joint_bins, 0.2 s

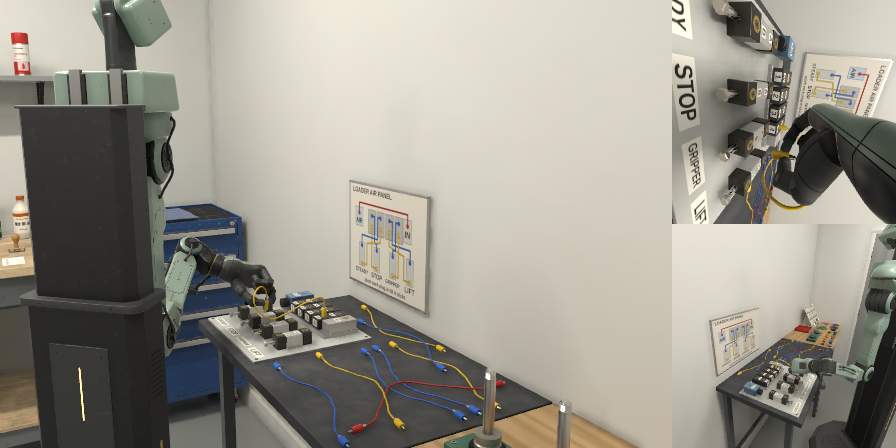R joints -10 -6 124 -65 -98 -6, 413 -163 98, -39 -75 -53, 89 -46 -1, 0, tips 22 44 128, 27 70 131, 8 54 75, -14 52 67. Torso joints 668. Base. Camera -1187 -768 651, 95 24 -19, 25 -97 0

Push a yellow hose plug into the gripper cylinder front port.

128 125 120 129 132 137 0 128 128 128 128 128 128 128 128 128 128 128 128 128 128 128 128
